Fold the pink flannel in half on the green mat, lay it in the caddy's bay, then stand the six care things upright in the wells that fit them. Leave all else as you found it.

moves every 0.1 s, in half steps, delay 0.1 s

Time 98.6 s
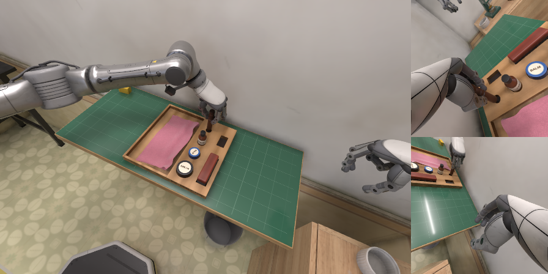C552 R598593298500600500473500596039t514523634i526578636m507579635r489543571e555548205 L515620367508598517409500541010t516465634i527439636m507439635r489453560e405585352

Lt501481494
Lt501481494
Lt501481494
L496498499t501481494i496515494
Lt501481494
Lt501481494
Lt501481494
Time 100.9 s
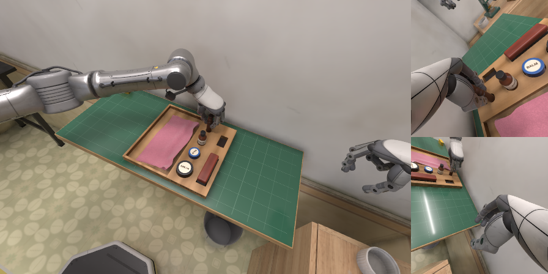C552 R598593298500600500473500596039t514523634i526578636m507579635r489543571e555548205 L515626367508599513409502541010t516466635i526438636m506440635r489453560e405588351

L496494499t500501500i500499500m500499500
L496492499
L496486499i499499500m500499500
L497468497t500501500i499499500m500498500
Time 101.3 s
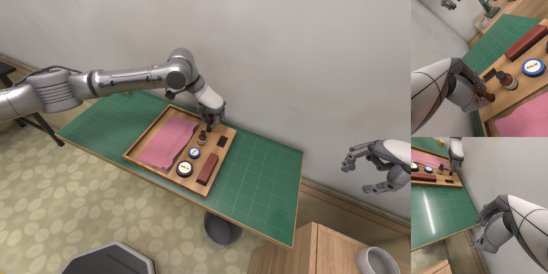C552 R598593298500600500473500596039t514523634i526578636m507579635r489543571e555548205 L515625367508599513409502541014t515468635i526436636m506439635r489453560e405588351

L494446500t500503500i499497500m500496500
L483422509t499507499i500490499m500490500r500502504
L463416520t499508499i500489499m500488500r500503507
L435440534499498501500t499509499i500489499m500488500r500503507e455470528
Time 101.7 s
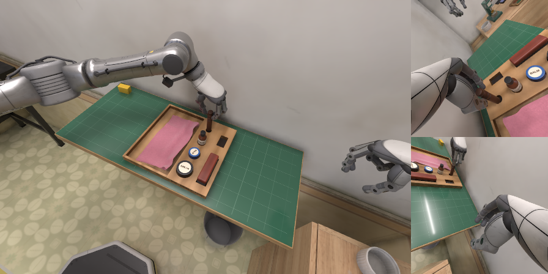C552 R598593298500600500473500596039t514523634i526578636m507579635r489543571e555548205 L513613368508599514409502541025t515472634i525430636m506431635r489454562e404583353

L414474550499496501500t499505500r500501506
L404500557499496501500t500501500i500497500r500501504
L403512555499496501500r500500503
L403516555500496500500
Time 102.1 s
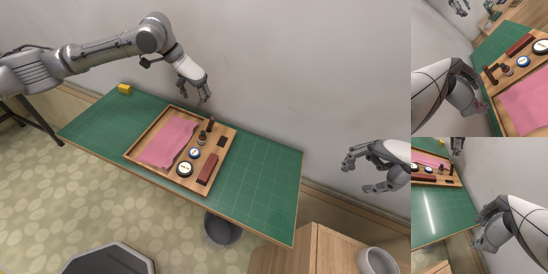C552 R598593298500600500473500596039t514523634i526578636m507579635r489543571e555548205 L495608379507599514408501539040t514478634i525422635m507422635r489457570e390580360

R497498497 L403516555500496500500r500500501
L403516555499496501500
L404514557499496501500
L404514557500496503500
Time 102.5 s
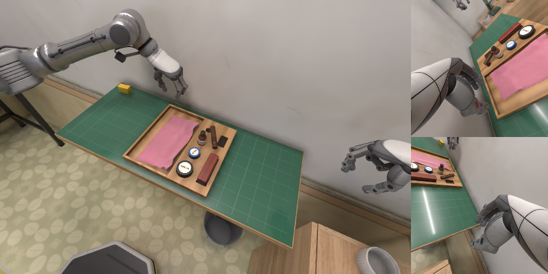C552 R598593298500600500473500596039t514523634i526578636m507579635r489543571e555548205 L475612391507599514407502536039t514477634i525422635m506422635r489457571e373585364

L403516555500496503500e435500506
L404516554500496500500
L405514555500496500500
L404514557499496501500
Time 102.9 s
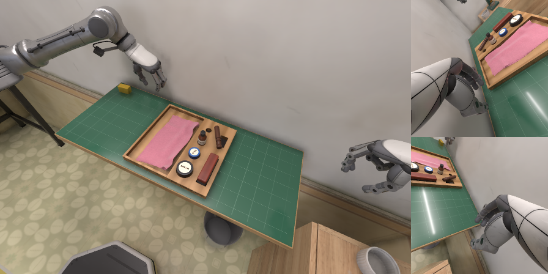C552 R598593298500600500473500596039t514523634i526578636m507579635r489543571e555548205 L455615403507599515406501533039t514477634i525422635m507422635r489457571e357586365

L404512557500496503500
L403514555501496501500
L405516553500496500500
L410520551500496500500
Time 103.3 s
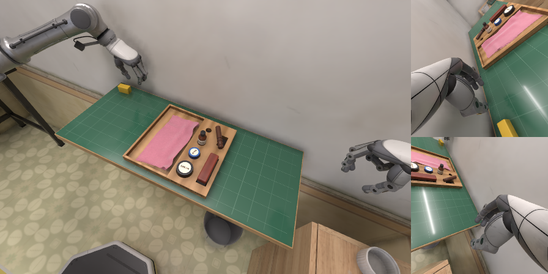C552 R598593298500600500473500596039t514523634i526578636m507579635r489543571e555548205 L434619415506599515405501531039t514477634i525422635m507422635r489457571e344587365

L422524544501496501500
L448530530
L472528514
L487518504
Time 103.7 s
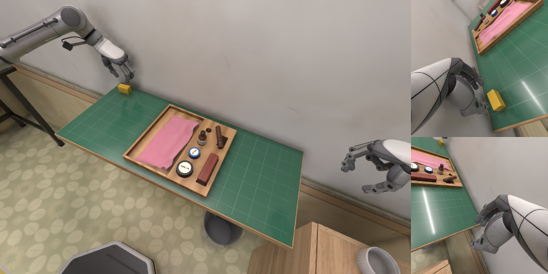C552 R598593298500600500473500596039t514523634i526578636m507579635r489543571e555548205 L421624424505599515404501529039t514477634i525422635m506422635r489457571e337588363

L494504500
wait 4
L499498499
hold
L499498499
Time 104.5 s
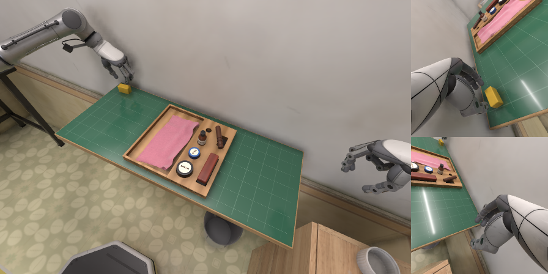C552 R598593298500600500473500596039t514523634i526578636m507579635r489543571e555548205 L420626424505599515404500529039t514477634i525422635m506422635r489457571e337589363

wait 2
Lt500503500i500497500m500497500
Lt499506500i500494500m500493500
Lt498509500i500491500m500490500
Lt498510500i500490500m500489500
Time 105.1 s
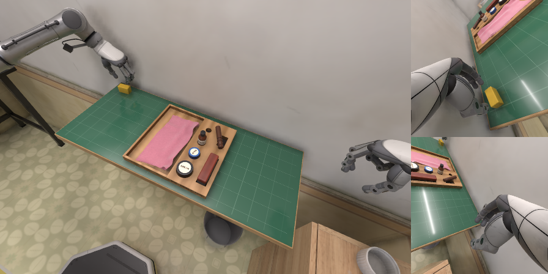C552 R598593298500600500473500596039t514523634i526578636m507579635r489543571e555548205 L420626424505599515404500529047t513481634i525417635m507417635r489457571e337589363

Lm500493500
Li500496500
hold
hold
L499506499
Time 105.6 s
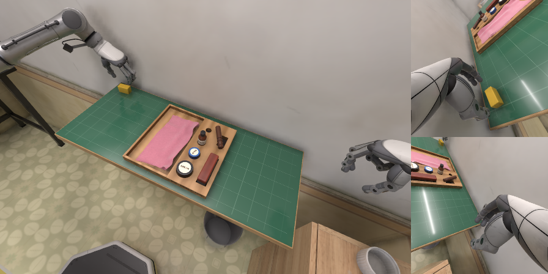C552 R598593298500600500473500596039t514523634i526578636m507579635r489543571e555548205 L420626424505599515404500529065t512489634i525409635m507409635r489457571e337589363

L499526496
L500544494500498500500e503516497
L499548496
L497538497
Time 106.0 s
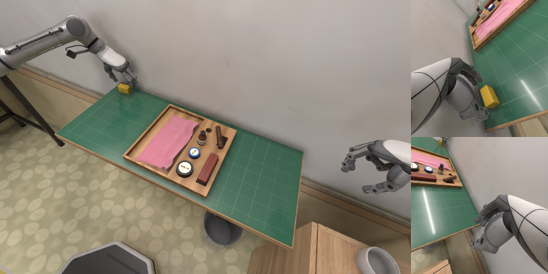C552 R598593298500600500473500596039t514523634i526578636m507579635r489543571e555548205 L421632424504599515404500528065t512490634i525409635m507409635r489457571e337591362

L497520497
hold
hold
Lt500498500i500501500m500501500
Lt501495500i500504500m500504500
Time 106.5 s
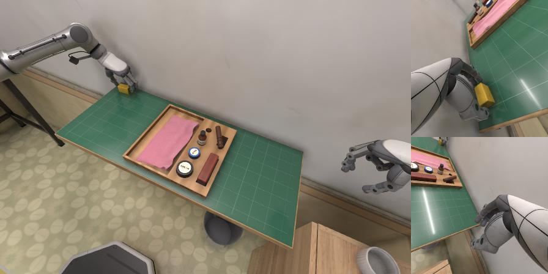C552 R598593298500600500473500596039t514523634i526578636m507579635r489543571e555548205 L420636424504599515404500528065t512489634i525409635m507409635r489457571e337594362

Lt501494500i500505500m500505500
Li500505500m500505500
Lt501496500i500505500m500505500
Lt501496500i500505500m500505500
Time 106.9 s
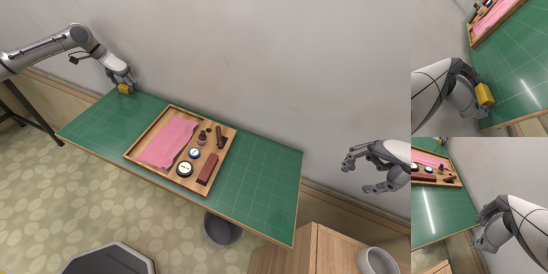C552 R598593298500600500473500596039t514523634i526578636m507579635r489543571e555548205 L420636424504599515404500528054t513484634i525414635m507414635r489457571e337594362

Li500505500m500505500
Lt501496500i500505500m500505500
Lt500499500i500501500m500501500
Lt500491499i500503499m500503499r500500498
Lt501484497i499506499m500506498r500500497
Lt501481497i499508499m500508498r500500497
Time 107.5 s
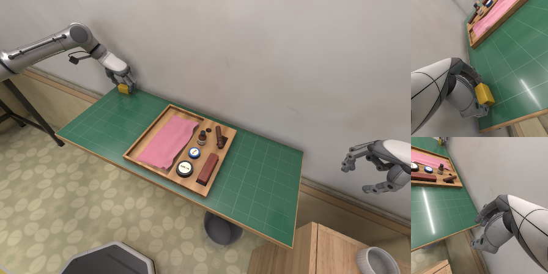C552 R598593298500600500473500596039t514523634i526578636m507579635r489543571e555548205 L420636424504599515404500528047t513482634i526419635m507418635r489457571e337594362

Lt501482497m500508498r500500497
Lt501481497i499511499m500510498r500500497
Lt501481496i499511498r500500497
Lt501481496r500500497
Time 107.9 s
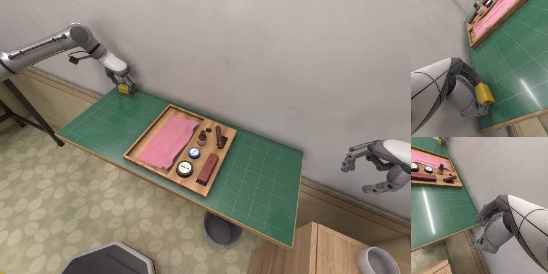C552 R598593298500600500473500596039t514523634i526578636m507579635r489543571e555548205 L420636424504599515404500528045t514480634i525419636m507419635r489457567e337594362

Lt501481496i499510498r500499497
Lt501481496r500499497
L499480499t501481496
L499454499t501481496r500499498
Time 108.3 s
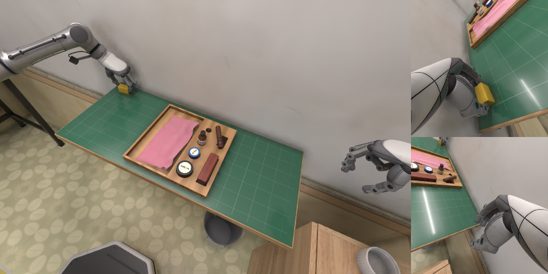C552 R598593298500600500473500596039t514523634i526578636m507579635r489543571e555548205 L420636424504599515404500528045t514480634i526419635m507419635r489456563e337594362

L496424499t501481496
L497402497t501481496r500499499
L510396490497496500500t501481496r500498499
L528400480497490500500t501481496
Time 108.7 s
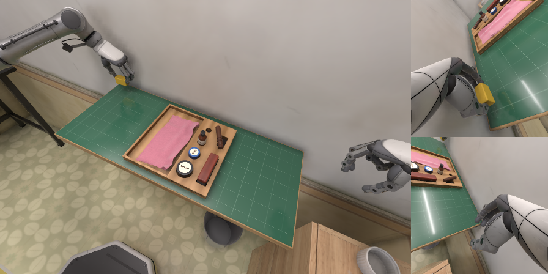C552 R598593298500600500473500596039t514523634i526578636m507579635r489543571e555548205 L420622424504599516404500528045t514480634i526419635m507419635r489455561e336587363

L552426465500480500500t501481496
L575456450500470500500t501481496
L589482442500466500500t501481496
L592494439501466499500t501481496e540506506
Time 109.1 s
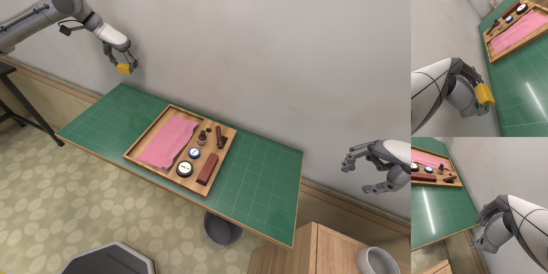C552 R598593298500600500473500596039t514523634i526578636m507579635r489543571e555548205 L431606417502599515401500514045t514480634i526419635m507419635r489453560e339581365

L592498439501466499500t501481496
L590498438500464497500t501481496
L592498439500464497500t501481496
L592500439500466500500t501481496
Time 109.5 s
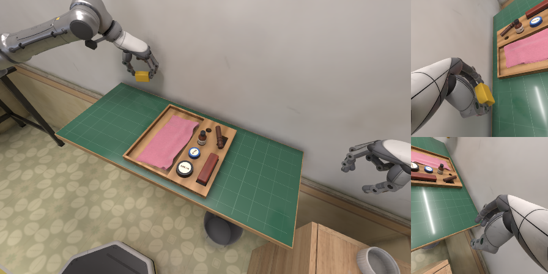C552 R598593298500600500473500596039t514523634i526578636m507579635r489543571e555548205 L452606404498599515401500487045t514480634i526419635m507419635r489453560e349583366

L592500439500466500500t501481496
L592498439501464499500t501481496
L590498438501464499500t501481496
L590498438501466499500t501481496
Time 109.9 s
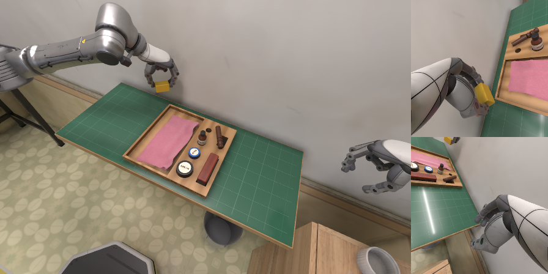C552 R598593298500600500473500596039t514523634i526578636m507579635r489543571e555548205 L472606391494599514408500462045t514480634i526419635m507419635r489453560e368584365

L592498439501466499500t501481496
L592498439500464500500t501481496
L592498439501464501500t501481496
L590498440501466501500t501481496
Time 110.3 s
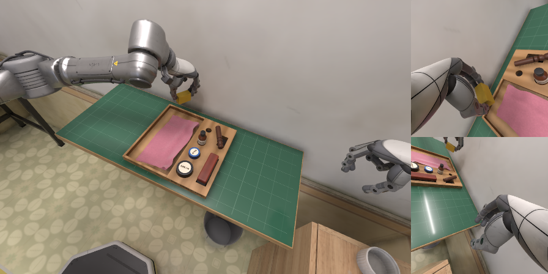C552 R598593298500600500473500596039t514523634i526578636m507579635r489543571e555548205 L492606378491599511421500439045t514480634i526419635m507419635r489453560e391584359

L592498439501466499500t501481496e614474436
L590498440501464499500t501481496
L586504442503466500500t501481496
L582516443501468501500t501481496e604460406
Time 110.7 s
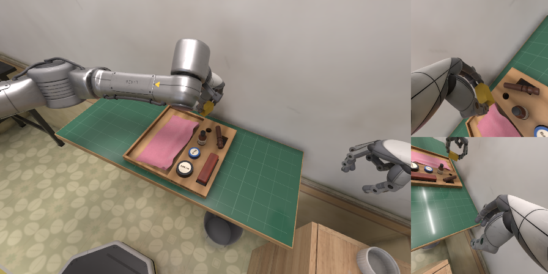C552 R598593298500600500473500596039t514523634i526578636m507579635r489543571e555548205 L512606365488599509440499420045t514480634i525419635m507419635r489453560e416578346

L566534453501474499500t501481496e579462421
L544552470501482499500t501481496e552474439
L521564484500490497500t501481496e528496463
L506566494500496497500t501481496e511502483
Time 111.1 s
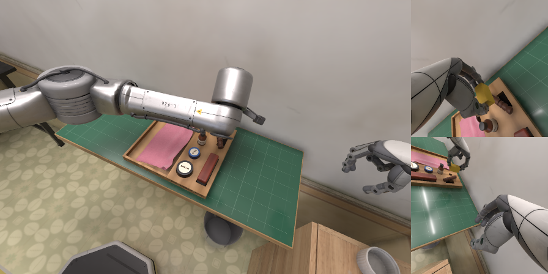C552 R598593298500600500473500596039t514523634i526578636m507579635r489543571e555548205 L527613355485599507456499410045t514480634i525419635m507419635r489453560e433571330

L497562500t501481496e504504493
L496550501t501481496e504502493
L496530499t501481496e508504491
L496514499t501481497e506506492
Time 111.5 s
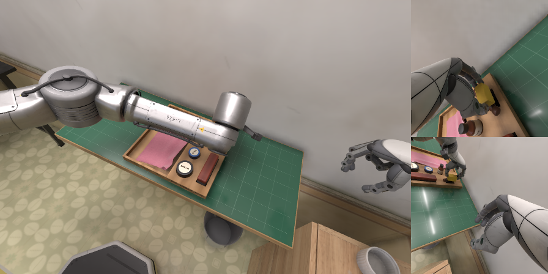C552 R598593298500600500473500596039t514523634i526578636m507579635r489543571e555548205 L529626355486599507458500409045t514480634i525420635m507419635r489453560e434572328

L496508499t501482497
Lt501483497
Lt501482497
L493506499500494500500t501482497
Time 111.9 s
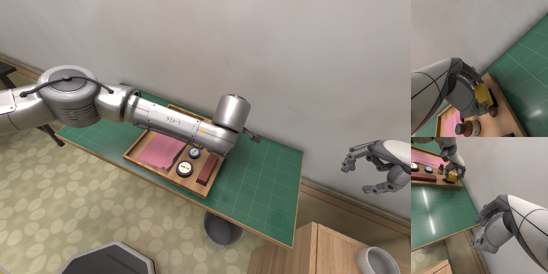C552 R598593298500600500473500596039t514523634i526578636m507579635r489543571e555548205 L529627355486599506458500409043t514479633i525420635m507419635r489453560e434571328

L493508499500488500500t501482497e514500480
L492512497500484500500t501482497e518496476
L492516497500484500500t501482497e514504475
L493516499500490500500t501482497e513506479
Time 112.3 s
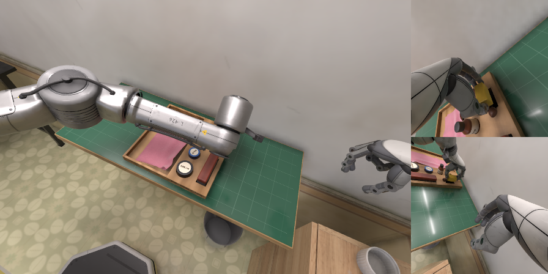C552 R598593298500600500473500596039t514523634i526578636m507579635r489543571e555548205 L528628355485599505465500406044t514480634i525419635m507419635r489453560e436570326

L493516499t501482497
L493514499t501483497i500509498m499510497
L493518499t501482497
L496514499t501481497e504506490
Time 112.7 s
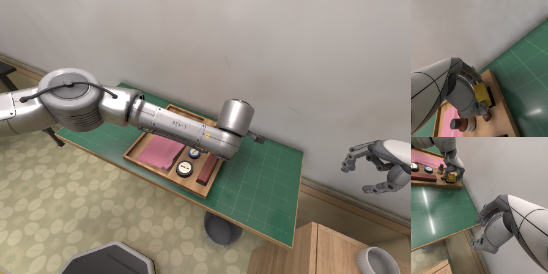C552 R598593298500600500473500596039t514523634i526578636m507579635r489543571e555548205 L528631354485599504469499405044t514480634i526420635m507419635r489453560e437571324

L496508499t501481496i499508499m499509498e508502489
L496512499t501480496e504506487
L496516499t501480496m500508498e507510487
L497498500t501480496e504506490
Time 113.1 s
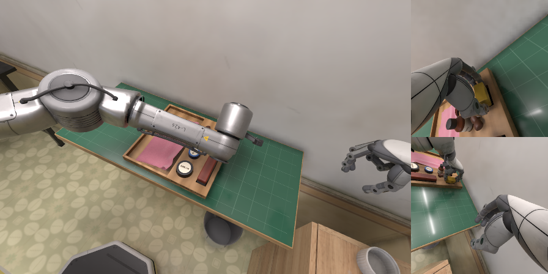C552 R598592298500600500473500596039t514523634i526578636m507579635r489543571e555548205 L528632354485599505469500405045t513481634i526420635m506420635r489453560e437570324

Lt501480496
Lt501480497
R494494497 Lt501480497
L494496497t501480497
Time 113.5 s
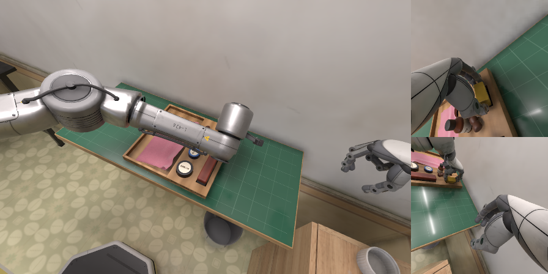C552 R598593298500600500473500596039t514523634i526578636m507579635r489543571e555548205 L528633355485599505469500405045t513481634i526420635m507419635r489453560e437571324

Lt501480496
Lt501480496
L494502497t501480496
L494506497501498499500t501480496
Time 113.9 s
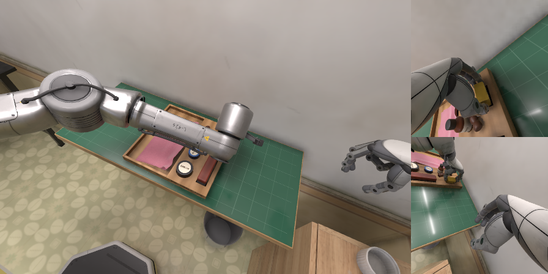C552 R598593298500600500473500596039t514523634i526578636m507579635r489543571e555548205 L528633355485599505469500405045t513480634i526420635m507419635r489453560e437571324

L494508497t501480496e507502487
Lt501480496
Lt501480496
Lt501480496
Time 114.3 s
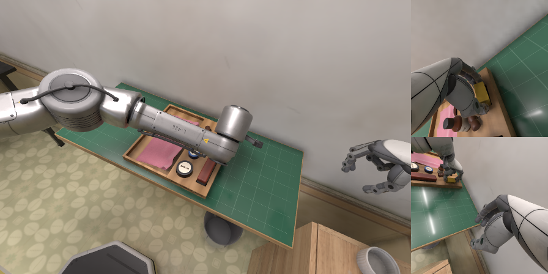C552 R598593298500600500473500596039t514523634i526578636m507579635r489543571e555548205 L528634354485599506470501405045t513480634i526420635m507419635r489453560e437570323

Lt501480496
Lt501480496
L494498497t501480496
L494494497497500497500t501480496e504490499
L493492499494502492500t501480496e492478517
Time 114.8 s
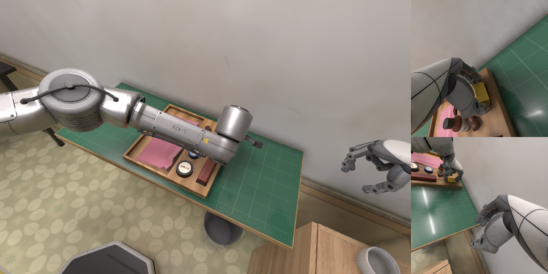C552 R598593298500600500473500596039t514523634i526578636m507579635r489543571e555548205 L528633354485599506470501405045t513480634i526420635m507419635r489453560e437570323

L490488501493502484500t501480496e479480535
L489488503489502477500t501481496
L487490501486504472500t501481496
L486494503484506470500t501481496
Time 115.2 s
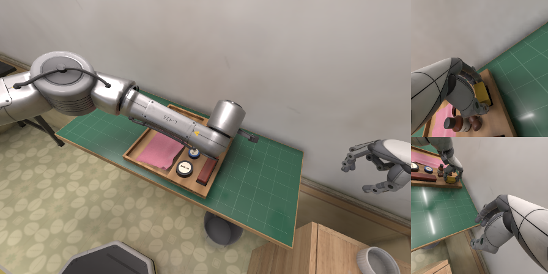C552 R598593298500600500473500596039t514523634i526578636m507579635r489543571e555548205 L528632354496600501468499405045t513480634i526420635m507419635r489453560e431565332

L487496504486504472500t501481496
L490498501487504473500t501481496
L492498500489504477500t501481496
L493498501491502483500t501481496e477512520
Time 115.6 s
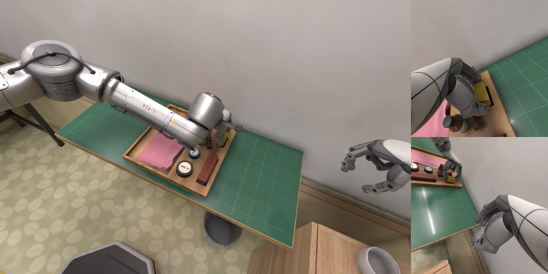C552 R598593298500600500473500596039t514523634i526578636m507579635r489543571e555548205 L527632355516598491465497406045t514480634i526420635m507419635r489453560e420568344

L494498500494502489500t501481496
Lt501481496
Lt501481496
Lt501481496
